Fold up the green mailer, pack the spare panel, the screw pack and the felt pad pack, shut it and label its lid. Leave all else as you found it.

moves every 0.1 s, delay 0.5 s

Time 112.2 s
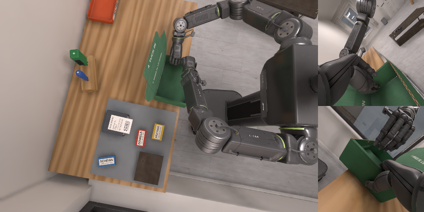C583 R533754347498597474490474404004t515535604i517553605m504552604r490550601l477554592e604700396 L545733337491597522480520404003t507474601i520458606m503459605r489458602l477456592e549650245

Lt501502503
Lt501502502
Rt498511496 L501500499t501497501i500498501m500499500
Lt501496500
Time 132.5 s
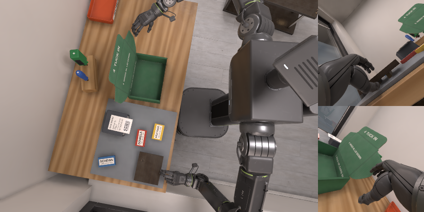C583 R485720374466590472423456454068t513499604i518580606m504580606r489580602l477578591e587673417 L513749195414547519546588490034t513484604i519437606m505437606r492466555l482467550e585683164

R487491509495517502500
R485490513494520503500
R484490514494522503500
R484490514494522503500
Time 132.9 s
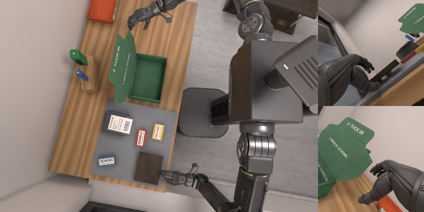C583 R480717378457587475415452477068t513499604i518580606m504580606r489580602l477578591e586670417 L513749195414547519546588490034t513484604i519437606m505437606r492466555l482467550e585683164

R484490513494522502500
R484490513494522502500
R485490512493522502500
R488492510495517502500e488522487
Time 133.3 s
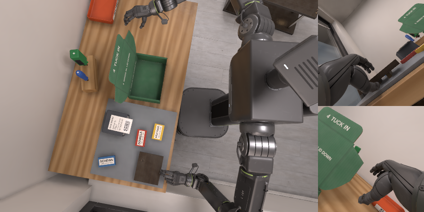C583 R475714381450584479414449498068t513499604i518580606m504580606r489580602l477578591e586676416 L513749195414547519546588490034t513484604i519437606m505437606r492466555l482467550e585683164

R494495506497510501500e492512493
Re496504497
hold
hold
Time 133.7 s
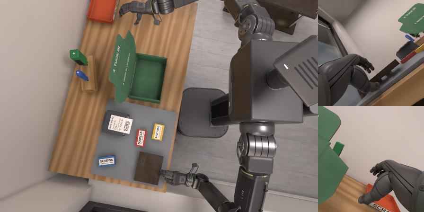C583 R469711385444582485418448522068t513499604i518580606m504580606r489580602l477578591e584687412 L513749195414547519546588490034t513484604i519437606m505437606r492466555l482467550e585683164

hold
hold
hold
R500500500
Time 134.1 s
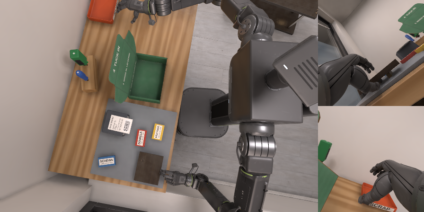C583 R466709388441580490423448537068t513499604i518580606m504580606r489580602l477578591e581693409 L513749195414547519546588490034t513484604i519437606m505437606r492466555l482467550e585683164

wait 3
L494502501
L487504503
L483503504
L484501503
L485500503
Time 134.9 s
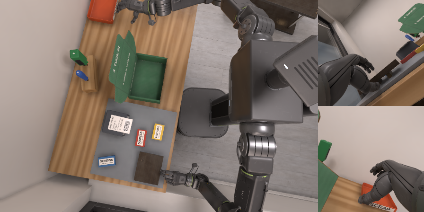C583 R465709388441580490423448537068t513499604i518580606m504580606r489580602l477578591e581693408 L513749195414547519546588490034t513484604i519437606m505437606r492466555l482467550e585683164

L486500503t499503501
L491500502
hold
Lt500504501
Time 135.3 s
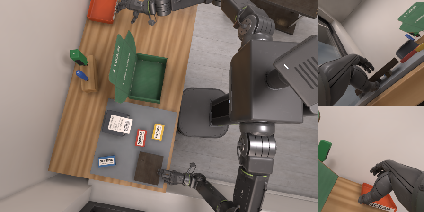C583 R465709388441580491423448537068t513499604i518580606m504580606r489580602l477578591e581693408 L509750196414547519546588490033t513482604i519437606m505437606r492466555l482467550e585685165

Lt500504500
Lt500505500
Lt500501500i500505500m500503500
Li500507499m500506499
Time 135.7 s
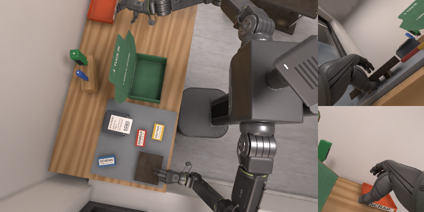C583 R465709388441580491423448537068t513499604i518580606m504580606r489580602l477578591e581693408 L505750197414547519546588490032t513482604i519437606m505437606r492466555l482467550e583687166

L500500500i500507499
L500499500t500501500i500506500m500505500
Li500504500m500504500
L501498501i500504500m500504500
L501498501i500506500m500505500
L501497500m500504500
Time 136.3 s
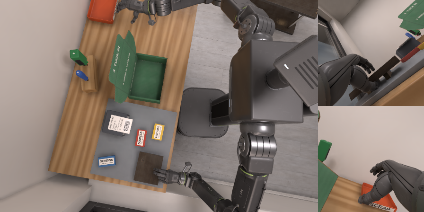C583 R465709388441580490423448537068t513499604i518580606m504580606r489580602l477578591e580693408 L504750197414548519547588490029t513482604i519441606m505439605r492466555l482467550e583687166

Li500505500m500504500
Li500506500m500505500
Lm500505500
Li500501499m500505500
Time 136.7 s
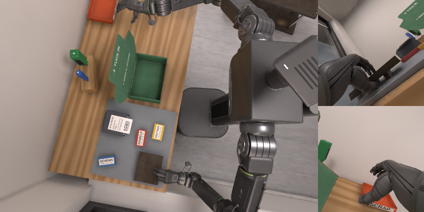C583 R465709388441580491423448537068t513499604i518580606m504580606r489580602l477578591e581693408 L504750197414547519546588490024t513483604i519447605m505445605r492466555l482467550e583687166

L501499500500501500500m500505500
Lt500489499i499507498m500503499l501500499
Lt502473493i497515495m499509494r500500498l501500498
Lt504460484i495521491m499516489
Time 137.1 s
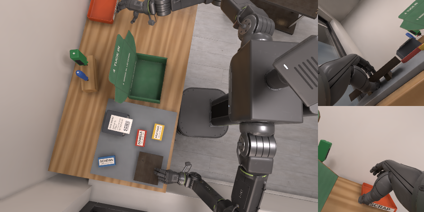C583 R465709388441580491423448537068t513499604i518580606m504580606r489580602l477578591e581693408 L504750197414547519546588490020t513484605i520452606m505450605r492466555l482467550e583686165

Lt505458480i494523488m499520487r500500497l501500498
Lt504462482i493524487m499521487l501500498e507504501
Lt504464483i493525486m499522486r500500498e513507502
L501503501r500500498l500500498e518509503
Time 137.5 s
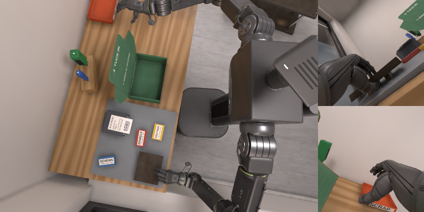C583 R465709388441580491423448537068t513499604i518580606m504580606r489580602l477578591e581693408 L504750197414547519546588490019t513486605i520453605m505454606r492466555l482467550e583686165

Lr500500498l500500498e520510504
Le522511505
Lr500500498l500500498e524513507
Le525515509
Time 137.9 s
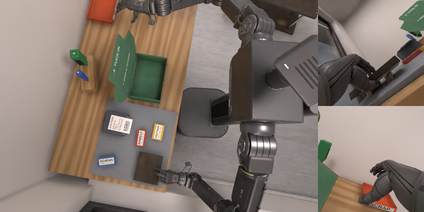C583 R466709388441580490423448537068t513499604i518580606m504580606r489580602l477578591e581693408 L504749197413546520545589490013t513478604i521453606m505452606r492466552l483467548e584687166

Le521511508
L500502499
Lr500499499l500499499
R500500499
